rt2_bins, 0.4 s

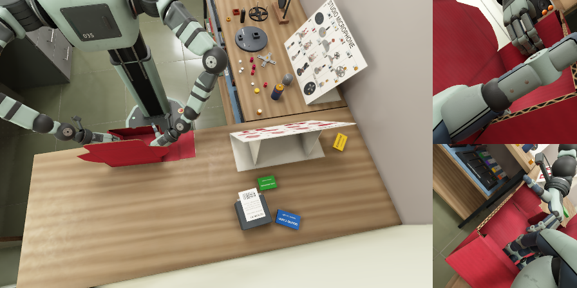R 396 -105 841, 0 0 -100, 10 99 0, 49, tips 13 11 105, 18 72 105, 4 73 105, -10 70 102. L 443 75 813, -4 -40 -92, -51 79 -33, 41, tips 101 1 39, 18 -52 105, 4 -53 105, -11 -53 102. Base. Camera 830 279 1754, -36 8 -93, 19 98 2

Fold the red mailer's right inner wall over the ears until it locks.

0 127 126 125 125 128 128 119 128 131 128 128 128 128 128 128 128 128 129 128 128 128 128 128 128 128 104 127 131 126 128 128 128 128 128 128 128 128 128 128 128 128
